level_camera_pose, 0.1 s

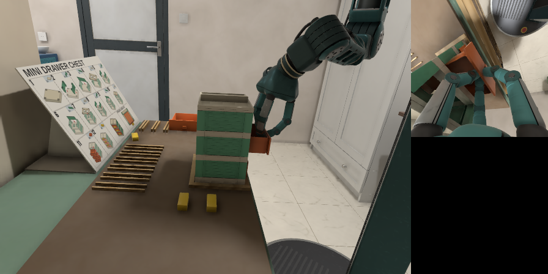R 151 208 566, -20 98 1, 48 10 -87, 2, tips 0 -6 151, 13 8 151, -6 3 152. Base. Camera 345, 2 38 93, 100 -5 0
R538552392480598501548510413002t500500500i500500500m500500500 B500500500

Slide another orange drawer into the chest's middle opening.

R536552392479598501548511413026t500524483i472484479m530483473
